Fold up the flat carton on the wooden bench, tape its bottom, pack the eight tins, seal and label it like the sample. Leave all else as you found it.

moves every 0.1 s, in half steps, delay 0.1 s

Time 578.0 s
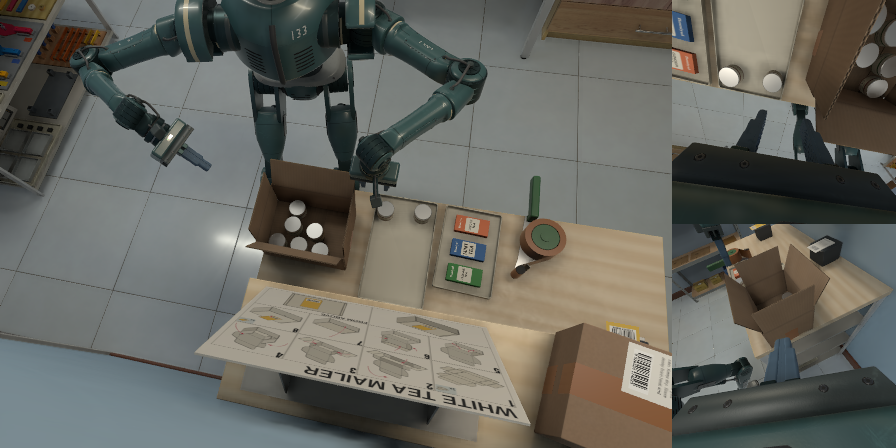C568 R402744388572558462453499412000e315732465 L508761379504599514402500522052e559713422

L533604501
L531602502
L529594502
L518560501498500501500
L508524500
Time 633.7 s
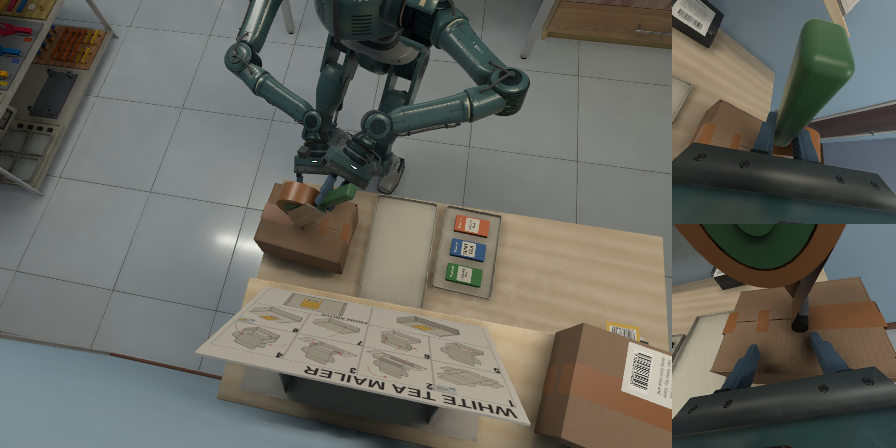C568 R467774374493554416400500509070e416745472 L477734353443546432423440523022e581709411

L563526474503500503500e544510527
L563526474503500503500
L563526476505498504500
L565526477505498504500
L563524476505500504500
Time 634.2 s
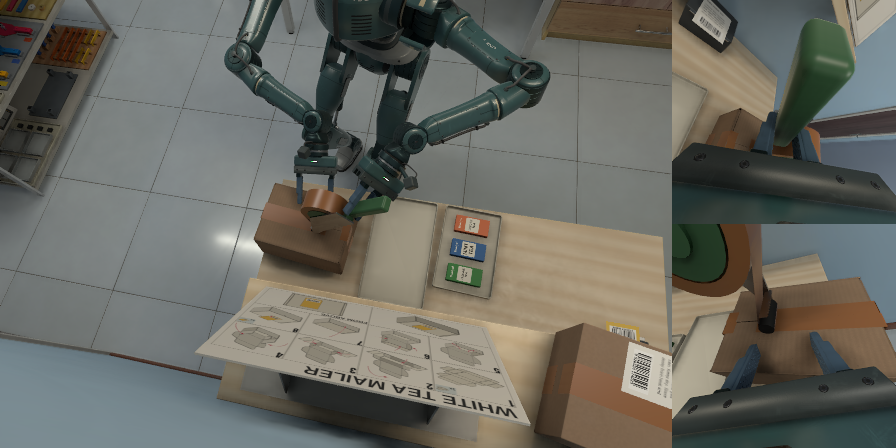C568 R467774374493554416400500509070e416745472 L493737348438543434430432521022e594713418

L561524476503500503500
L558524477503498505500
L556522478505498505500
L551522481505500505500
L545522481505500505500
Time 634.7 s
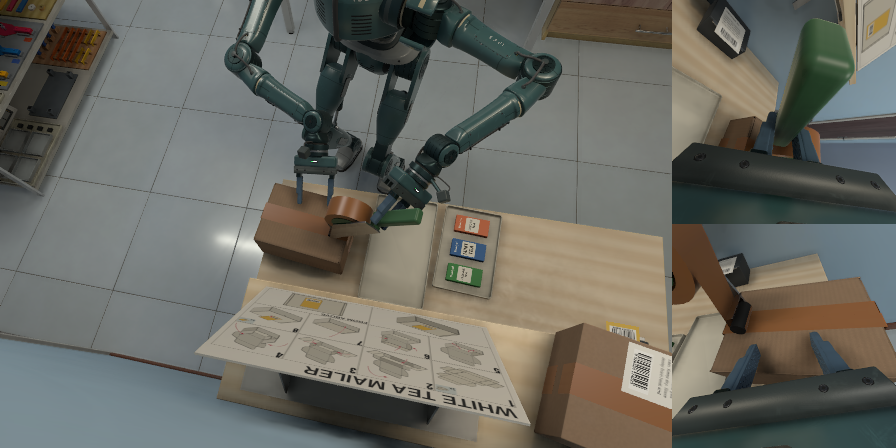C568 R467774374493554416400500509070e416745472 L508740344434538435437424519022e603717426

L540522482503500505500
L540520484503500505500
L535520485503498503500
L531518486503498503500
L522518488502500501500
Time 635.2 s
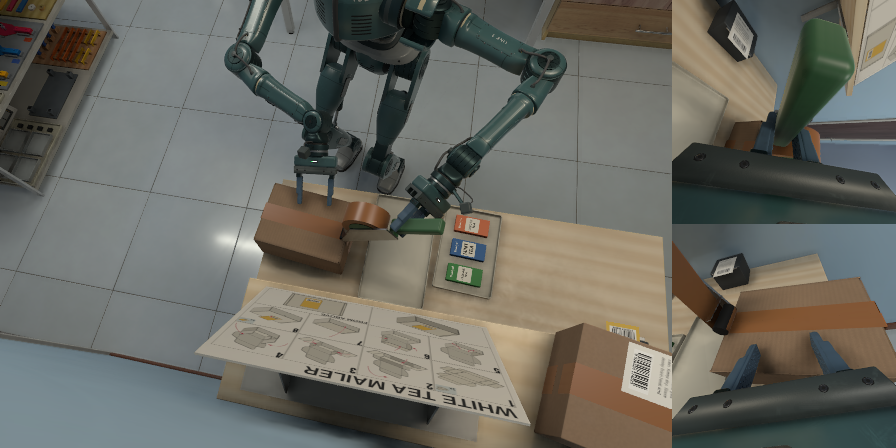C568 R467774374493554416400500509070e416745472 L519744341431534436445418516022e607719431

L517518490501500502500
L512512493502500507500
L512508493
L508512494
L499516498
